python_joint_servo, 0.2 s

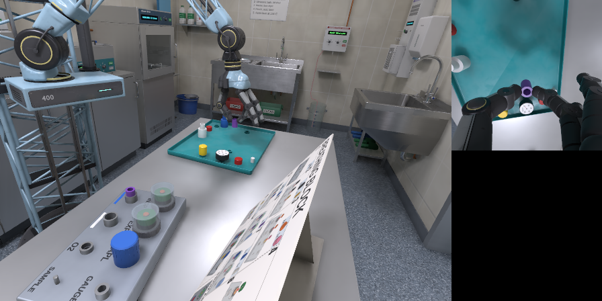R joints -55 38 -25 101 19 38 10, 637 408 134, 13 3 -99, 97 18 13, 16, tips 0 -21 175, 30 96 176, 0 19 177, -30 99 175. Torso joints 551. Base. Camera 1180 -348 439, -55 72 -43, 78 63 6
arm.servo_j([-0.954, 0.660, -0.431, 1.762, 0.336, 0.671, 0.182])
arm.gripper.move(0.016)
arm.move_thumb(0.000, -0.021, 0.175)
arm.move_index(0.030, 0.096, 0.176)
arm.move_middle(0.000, 0.019, 0.177)
arm.move_ring(-0.030, 0.099, 0.175)
torso.move(0.551)
base.move(0.000, 0.000, 0.000)

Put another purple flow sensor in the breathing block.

arm.servo_j([-0.935, 0.632, -0.496, 1.842, 0.377, 0.628, 0.200])
arm.gripper.move(0.001)
arm.move_thumb(0.000, -0.012, 0.172)
arm.move_middle(0.000, 0.003, 0.171)
arm.move_ring(-0.030, 0.096, 0.176)
